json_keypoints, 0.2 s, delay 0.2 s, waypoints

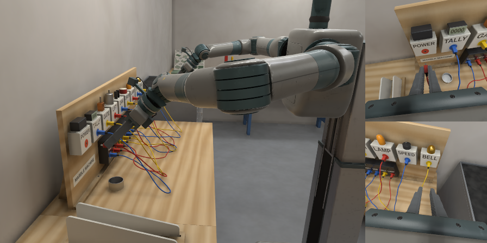R 649 -546 257, 70 -1 -71, 0 -100 0, 24. L 736 274 224, 70 0 -71, 0 -100 -1, 12. Base. Camera 439 1114 583, 8 -95 -31, -100 -8 1
{"right": {"points": [564.3, -544.9, 342.6, 648.9, -523.7, 257.3, 648.8, -567.4, 257.5]}, "left": {"points": [651.1, 273.9, 309.0, 735.7, 258.2, 223.8, 735.8, 290.0, 223.9]}, "base": [0.0, 0.0, 0.000]}

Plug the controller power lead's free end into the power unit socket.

{"right": {"points": [563.7, -543.9, 342.2, 648.8, -523.4, 257.2, 648.2, -567.2, 257.4]}, "left": {"points": [665.8, 271.0, 309.7, 750.5, 261.6, 224.6, 750.4, 281.6, 224.7]}, "base": [0.4, -0.1, 0.000]}
